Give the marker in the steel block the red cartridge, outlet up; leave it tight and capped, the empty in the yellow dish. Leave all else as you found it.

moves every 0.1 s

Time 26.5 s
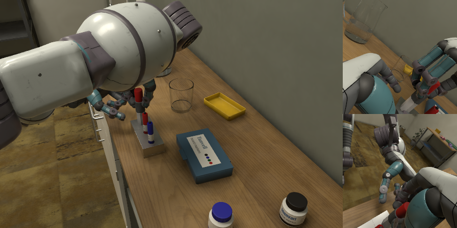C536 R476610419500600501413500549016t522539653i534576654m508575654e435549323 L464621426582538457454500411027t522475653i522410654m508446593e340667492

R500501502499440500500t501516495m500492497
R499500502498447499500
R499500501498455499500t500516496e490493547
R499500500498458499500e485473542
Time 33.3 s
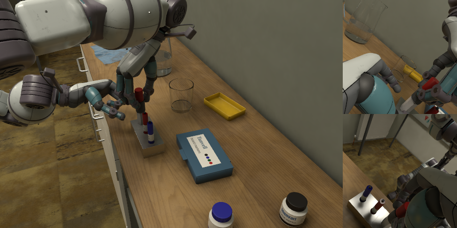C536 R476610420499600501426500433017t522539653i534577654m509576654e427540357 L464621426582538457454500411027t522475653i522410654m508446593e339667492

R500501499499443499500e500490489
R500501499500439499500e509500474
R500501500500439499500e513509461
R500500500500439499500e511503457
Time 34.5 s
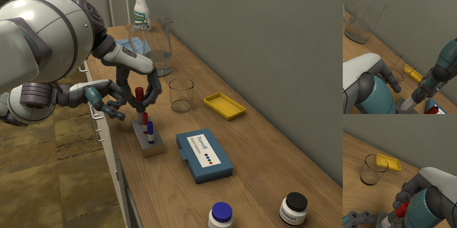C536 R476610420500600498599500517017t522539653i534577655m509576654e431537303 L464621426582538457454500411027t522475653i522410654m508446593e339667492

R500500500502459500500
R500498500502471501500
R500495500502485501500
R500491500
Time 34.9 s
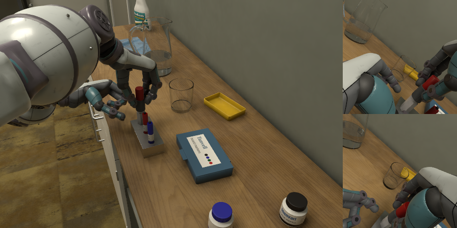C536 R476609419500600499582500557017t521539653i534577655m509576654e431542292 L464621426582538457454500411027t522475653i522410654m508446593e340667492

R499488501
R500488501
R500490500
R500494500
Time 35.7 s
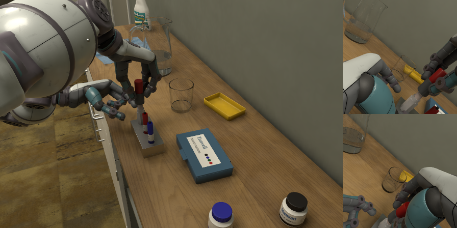C536 R476604420500600500582500557017t521539653i534577655m509576654e430540292 L464621426582538457454500411027t522475653i522410654m508446593e340667492

R502487500500504500500e497488502 L506502498t500495500i500503501
R505485501500505500500 L509503496
R510489503500505500500 L510504495i500504499
R520497506500506500500 L512505494t500487497i501513497m500500497
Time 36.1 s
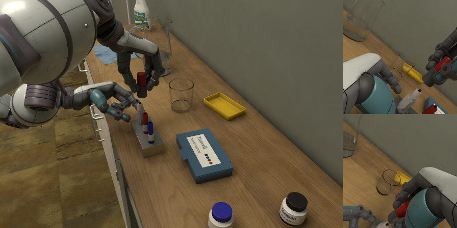C536 R479598420500600500586500551017t521539653i534577655m509576654e429536294 L468622424582538457454500411020t522470653i522413655m508446593e342667489

R530503508500508500500 L513505495t499500500i500501500m501500500
R538508510500511500500 L512505495m500500501
R541511512500512500500 L510504496i499495501m500500502e506500497
R537516511500512499500 L506503497
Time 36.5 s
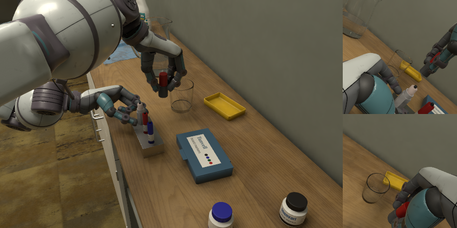C536 R494602425499600500593501538017t521539653i534577655m509576654e432539304 L473624422582538457454500411020t521470653i522414655m509446593e345668486

R531522509500512499500 L504502499t500498500i500502500
R521531506500512499500 L502501499t501494500i501504500
R513537504500511499500
R506539502500511499500 Lt500495500i500505500
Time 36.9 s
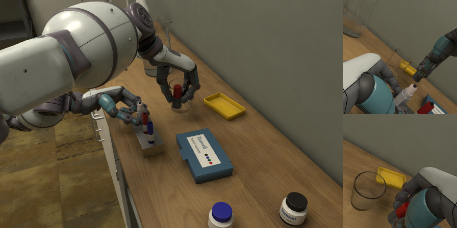C536 R502615427499600500598501522017t521539653i534577655m509576654e434545314 L473624422582538457454500411013t522465653i523418655m509446593e345668486

R502537500500510499500e503511511 Lt500496500i500504500
R500531500500508499500 Lt500496500i500504500
R499524500500507499500 Lt500496500i501505500
R499517500 Lt500496500
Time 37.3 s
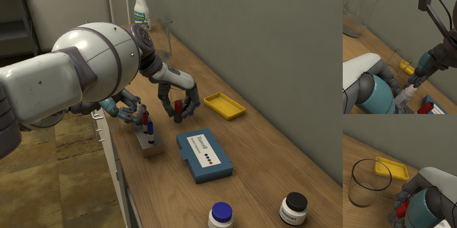C536 R502627427500600501599500510017t521539653i534577655m509576654e435550318 L473624422582538457454500411008t522461654i523422655m509446593e345668486

R500512500499502500500 Lt500495499i501505499m500500499
R500509500499501500500 Lt501483495i502516495m500500497
R500507500500501500500t500511497i499494498m500495498 Lt503473489i505527489m500501496
R500504500t500504499i499498499m500498499 Lt503470488i505529488m500500496
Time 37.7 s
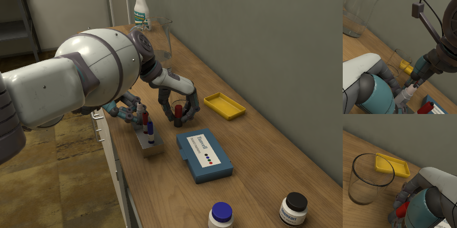C536 R502630427500600500600500509017t521539653i534577654m509576654e436552319 L473624422582538457454500411004t522459653i525423655m509446590e345668486

Rt500499500i500501500m500501500 Lt503470488i505530487m500500496
R500501500 Li504530488m500500496
Ri500501500m500501500 Lm500500496
Rt500499500i500501500m500501500 Lm500500496
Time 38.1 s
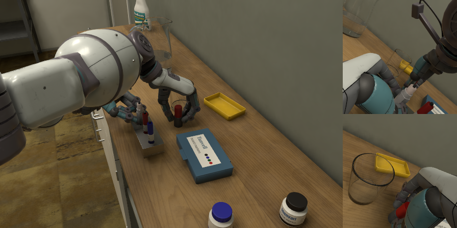C536 R502631427500600500600500509020t521537653i534578655m509578655e436552319 L473624422582538457454500411004t521459653i524423655m509446585e345668486

Rt500497500i500503500m500503500
Rt500493500i500507500m500508500 Lm500500496
Rt500490500i500510500m500510500
Rt500493500i499507500
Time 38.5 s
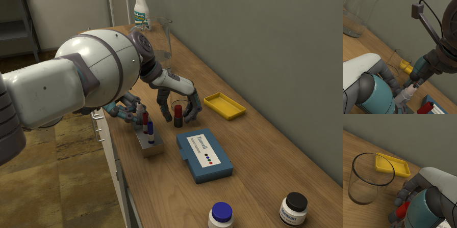C536 R502631427500600500600500509037t521530653i534587655m509587655e436552319 L473624422582538457454500411004t521459653i524423655m509446581e345668486

Lt504470489m500499498
Rm500501500
hold
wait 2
R500492500500498500500t501501500
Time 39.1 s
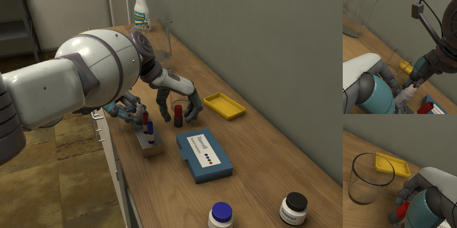C536 R502631427500600500600500509040t521528653i533588655m509589655e436552319 L473624422582538457454500411005t521459653i524423655m509445579e345668486

R500483500500496500500t501506499i500498499m500498499
R499471500500494500500t500502500i500499500m500498500
R498465499500493500500t500503500
R494460498500492500500t500507499i500497500m500496499
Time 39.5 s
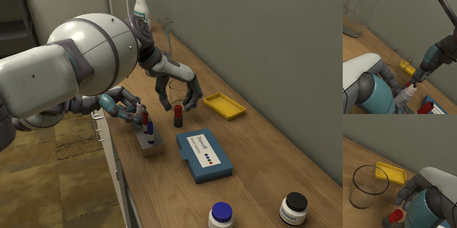C536 R502618427500600500598500518036t521531653i533587654m509587655e435547316 L473624422582538457454499411005t522459653i524423655m509445579e345668486

R486462496500491500500t500499500i500499500m500499500
R476468493500491500500t500498500i500499500
R468476490500491500500
R463484489500491501500
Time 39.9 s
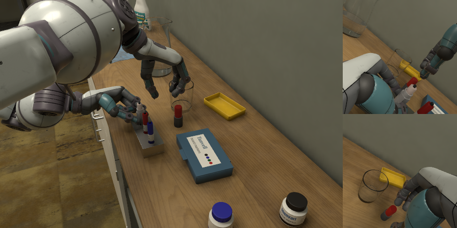C536 R491606424501600500595499531035t521531653i533586654m509586654e432540307 L473624422582538457454499411005t522459653i524423655m509445579e345668486

R461491489500492501500e493489474
R466495491500493501500e494492479
R472497493500494501500e495494483 L500501500
R480499495500495501500
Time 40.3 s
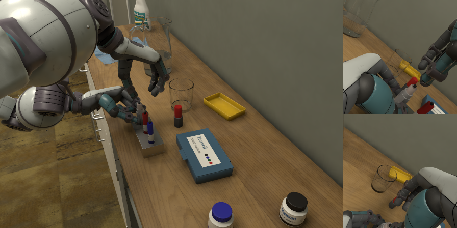C536 R478604420501600500592499540035t521531653i533586654m509586654e430536298 L473624422582538457454500411005t522459653i524423655m509445579e345668486

R487500496500497501500
R493504498500498501500 L500502500
R497506500
R500505500
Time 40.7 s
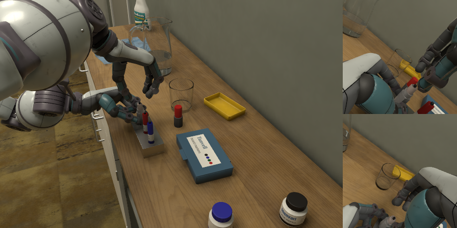C536 R475605420500600500591500542035t521531653i533586654m509586654e430537295 L473624422582538457454500411005t522459653i524423655m509445579e345668486

L500501500
hold
hold
R500506500t500503500i500497500m500497500
R499511500t500504500i500496500m500495500
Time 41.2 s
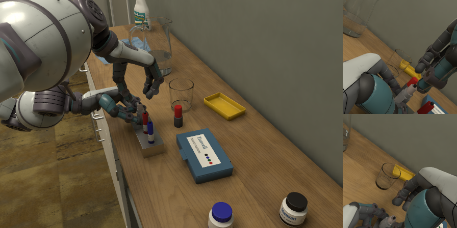C536 R475606419500600500591500542034t521531653i533585654m509585654e430537295 L473624422582538457454500411005t522459653i524423655m509445579e345668486

R499516500i500496500 Lt505470488m500499499
R499517501t500505500i500495500m500494500
R499515501t500507500i500493500m500495500
R500510500t500509500i500493500m500495500
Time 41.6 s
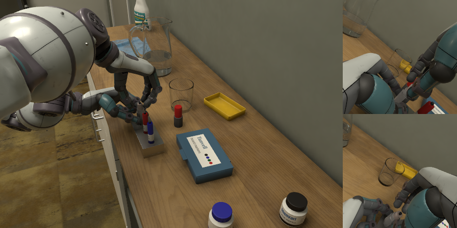C536 R475612420500600500591500542021t522537653i533579655m509578654e431541295 L473625422582538457454500411005t523459653i524423655m509444578e345668486

R500505500t500503500m500495500
Rt500503500i500496500m500495500
Rt500500499i500499500m500499500
Rt500504499i500498499m500499499
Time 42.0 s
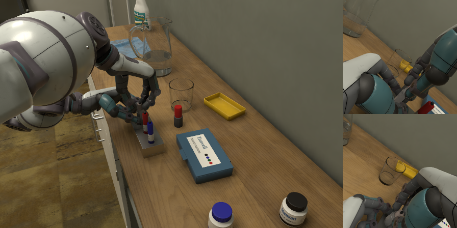C536 R475614420500600500591500542011t522542653i533573655m509574655e431541295 L473625422582538457454500411005t523459653i524423655m509444578e345668486

Rt500507498i500497499m500498498
Rt500507498m500497498
Rt500504499
Rt500502500i500499500m500498499
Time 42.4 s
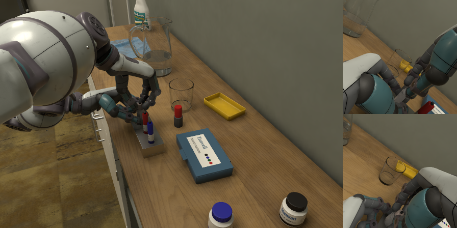C536 R475614420500600500591500542007t522545652i534572654m509574654e431541295 L473625422582538457454500411005t523459653i524423655m509444578e345668486

Rt500503499m500497499
Rt501508498i499496499m500495498
R500500499t501510497i499495498m500494498
Rt501511497i499494498m500493497
Rt501510497i499495498
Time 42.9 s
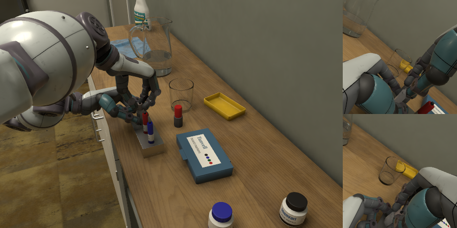C536 R475614419500600500591500542005t522547652i534571654m509574654e431541295 L473625422582538457454500411005t523459653i524423655m509444578e345668486

hold
Rm499492497
R500498500
R500497500
R500495500t501511497i499494498
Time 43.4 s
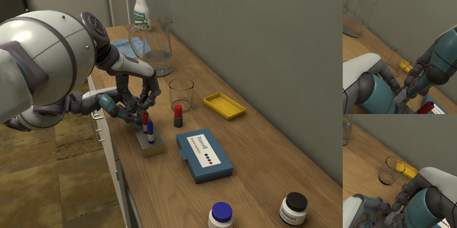C536 R475613419500600500591500542004t522547652i534571654m509573654e431541295 L473625422582538457454500411005t523459653i524423655m509444578e345668486

R500494500t501513496i499493498m500492497
R500493500t501515495i498492498m500492497
R500492500t501515494i498492497 L500502500500500500500
R500487500t501517494i498490497m499491496
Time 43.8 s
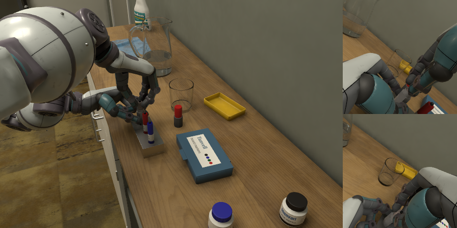C536 R475611419500600500591500542003t522548652i534570654m509571654e431541295 L473624422582537457454500411005t523459653i524423655m509444578e345668486

R500482500
R500474500i498491497e495484500
R500470500
R500469500
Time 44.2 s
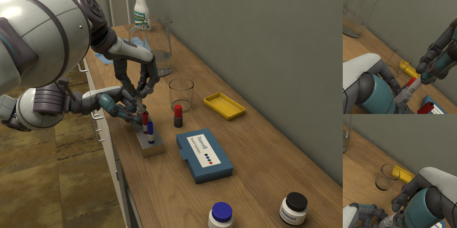C536 R475602419500600500591500542002t522548652i534570654m508571654e429536295 L473624422582537457454500411005t523459653i524423655m509444578e345668486

R500471500
R501475500
R500479500
R500485500 Lt503471489
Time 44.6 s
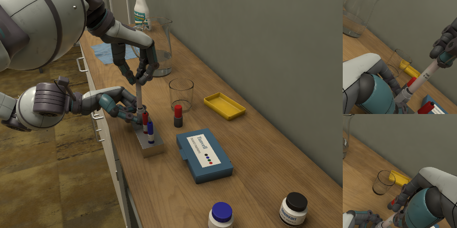C536 R475592420500600500591500542001t522548652i534570654m508571654e428532295 L473625422582538457454500411005t523459653i524423655m509444578e345668486

R500490499
R500497500
hold
R500501500
hold
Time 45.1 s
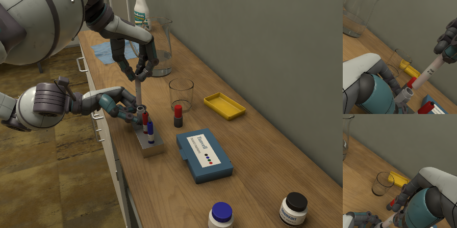C536 R475590419500600500591500542001t522548652i534570654m508571654e427530295 L473625422582538457454500411005t523459653i524423655m509444578e345669486

R501499500
R502493500502501501500t501513495i498493497m500493497
R504486500504503503500t501511496i499493498m500494498
R510482501506504504500t501510497i499494498
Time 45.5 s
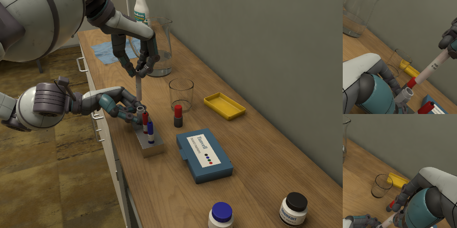C536 R476586420497600504592501540002t522548652i534570654m508571654e427530294 L473625422582538457454500411005t523459653i524423655m509444578e345669486

R518484504508505504500t501509497e501503499
R530490507510506505500i498495498m501495498e504509503
R540495510512507506500t501509497e508517508
R549499511514508507500t500508497e510523510
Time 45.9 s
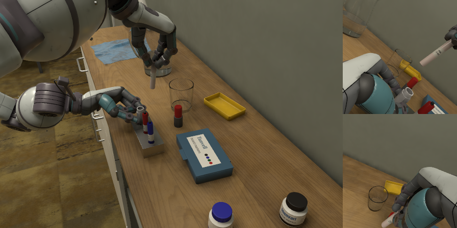C536 R489582424490598519595503532002t522548652i534570654m509571654e429534296 L473625422582538457454500411005t523459653i524423655m509444578e345669486

R553502513516509508500e511527513
R554507513516510508500e511531515
R553513513516511508500e511532518
R552520513517511507500t500508498e510533518
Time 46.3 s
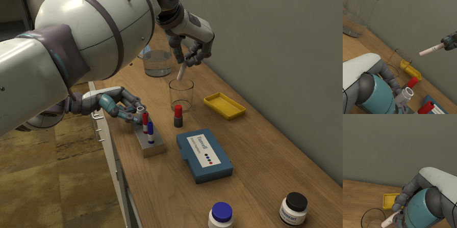C536 R511585430483589542598510519003t522547652i534570654m509570654e433546303 L473625422582538457454500411005t523459653i524423655m509444578e345668486

R550525513517511507500m500496498
R547531512517510508500
R545533511516510507500
R542534511516510507500
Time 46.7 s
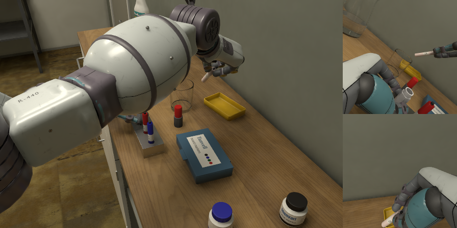C536 R530597435480575563598518509003t522547652i534570654m509571654e437562312 L473625422582538457454500411005t523459653i524423655m509444578e345669486

R537532511515510506500
R531529508512509505500
R523527506510507505500
R514525504509506504500
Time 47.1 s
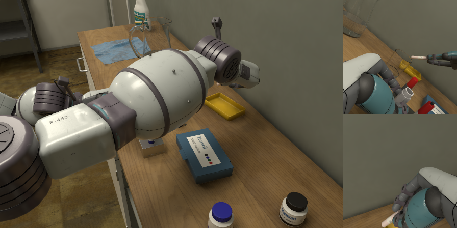C536 R542608439481561577596526502003t522547652i534570654m509571654e437575322 L473625422582538457454500411005t523459653i524423655m509444578e345669486

R507525502508505503500
R502520501
R500515501502502501500
R499506501
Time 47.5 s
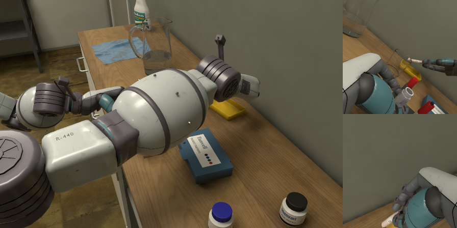C536 R543616440483556581596529500003t522547652i534570654m509571654e437582322 L473625422582538457454500411005t523459653i524423655m509444578e345668486

R499503500
hold
hold
R501504500
R502508500
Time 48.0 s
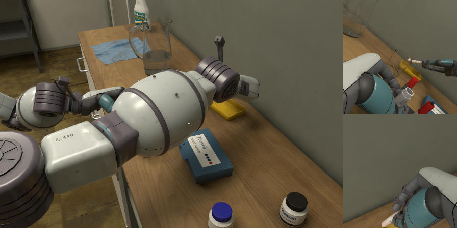C536 R543616439484556581596529500003t522547652i534570654m509571654e437582322 L473625422582538457454500411005t523459653i524423655m509444578e345668486

R502512500
R501513501
R501513500
R501512500
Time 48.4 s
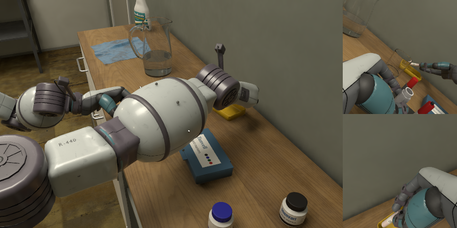C536 R543621440483556581596529500003t522547652i534570654m509571654e437585323 L473625422582538457454500411005t523459653i524423655m509444578e345669486

R501510500
R500508501i499496499
Rt500502498i499500499m500500499
R500502500t499491500i500509500m500508500
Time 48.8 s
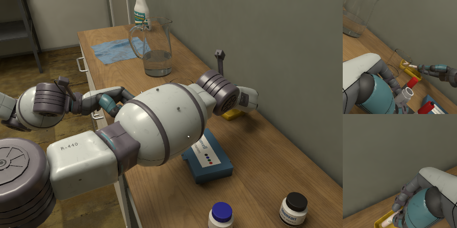C536 R543625440483556581596529500003t522547652i534570654m509571654e436587324 L473625422582538457454500411005t523459653i524423655m509444578e345669486

Rt499484501i501514500m500514500
Rt499483501i500514500m500514501
Rt500490501i500508501m500508501
Ri499503500
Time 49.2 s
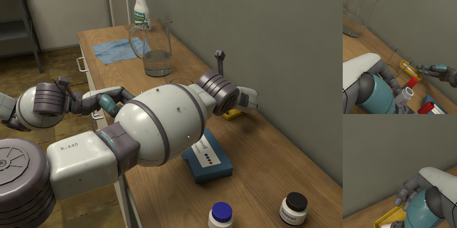C536 R543625440484556581596529500034t521531653i534585654m509585654e436587324 L473625422582538457454500411005t523459653i524423655m509444578e345669486

hold
hold
hold
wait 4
R500493496
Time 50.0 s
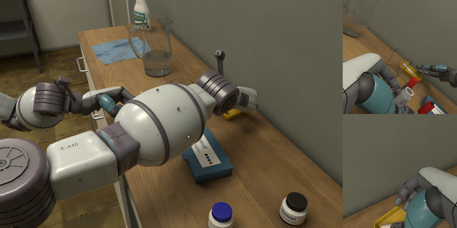C536 R543625440484556581596529500035t521530653i533585654m509586655e436587324 L473625422582538457454500411005t523459653i524423655m509444578e345669486

R501485493
R502476495498498498500
R500472500495497497500
R497471503492496496500 Lt502471489i505531487
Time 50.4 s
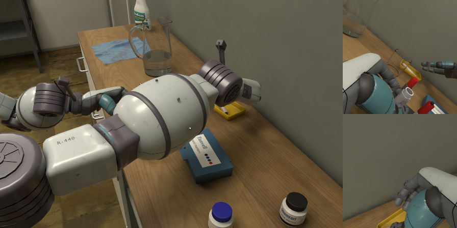C536 R544616438483559579596527501035t521530653i533585654m509586655e437582323 L473625422582538457454500411005t523459653i524423655m509444578e345669486

R492473503491495496500
R483479498490494495500
R474484492489493494500e500475474
R463489484487491493500e499472462
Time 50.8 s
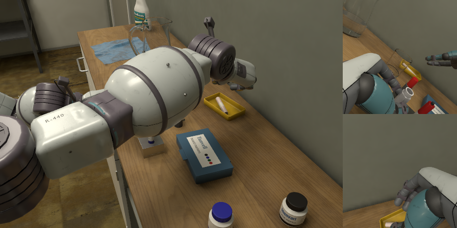C536 R537608437482571569598519505035t521530653i533586654m509586655e437572318 L473625422582537457454500411005t523459653i525423655m509444578e345669486

R454492480484490492500e496472457
R449495478483489492500e494473458
R448495478482488492500e492471463
R448497478482488492500e491469468
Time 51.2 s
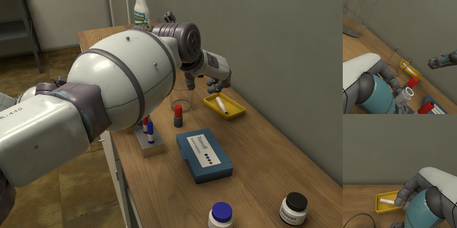C536 R517605427484586548598509516035t521530653i533586654m509586655e435560301 L473625422582538457454500411005t523459653i525423655m509444578e345668486

R448497478482488492500
R448497478482489492500
R449497479482489492500
R454497481484490493500
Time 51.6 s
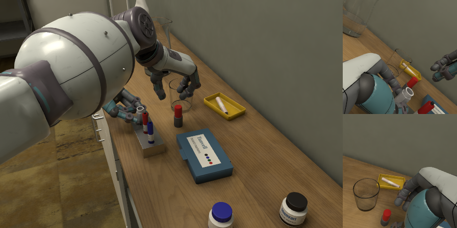C536 R496604417491597523596502529035t521530653i533586654m509586655e431548290 L473625422582538457454500411005t523459653i525423655m509444578e345668486

R460498483485491494500
R467498487488492495500
R474499490490494497500e494483496
R482500492493496498500e495487496
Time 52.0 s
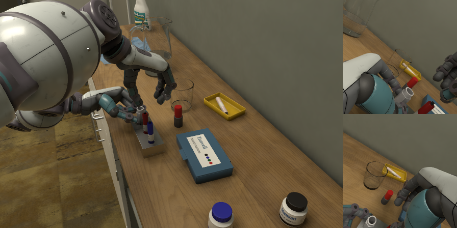C536 R482604410498600506592499539035t521530653i533586654m509586655e428540285 L473625422582538457454500411005t523459653i525423655m509444578e345668486

R488502495495497499500e497492498
R494506498497498499500
R498508500498499500500 Lt503471489
R500506501
